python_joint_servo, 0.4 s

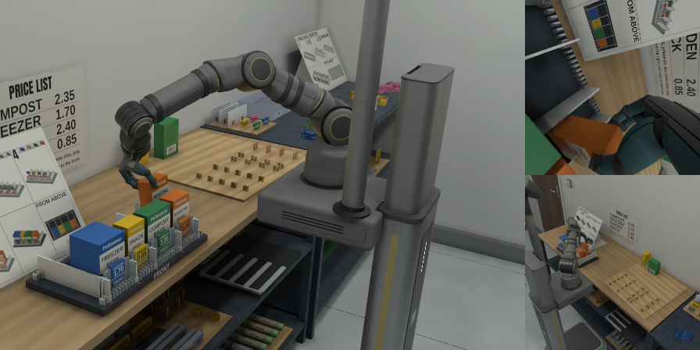R joints -42 53 25 61 -49 88 62, 396 339 158, -33 -49 -80, 94 -11 -32, 35, tips 13 15 104, 17 63 106, 4 63 105. Torso joints 579. Base. Camera -457 1504 757, 40 -84 -36, -89 -45 6
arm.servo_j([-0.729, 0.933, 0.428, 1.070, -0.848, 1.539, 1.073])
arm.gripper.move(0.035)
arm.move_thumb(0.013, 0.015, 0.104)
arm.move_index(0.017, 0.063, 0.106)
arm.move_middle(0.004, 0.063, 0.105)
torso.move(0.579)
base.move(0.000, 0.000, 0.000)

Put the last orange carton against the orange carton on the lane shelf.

arm.servo_j([-0.736, 0.957, 0.418, 1.114, -0.852, 1.487, 1.120])
arm.gripper.move(0.020)
arm.move_thumb(0.014, 0.037, 0.099)
arm.move_index(0.017, 0.047, 0.102)
arm.move_middle(0.003, 0.053, 0.102)
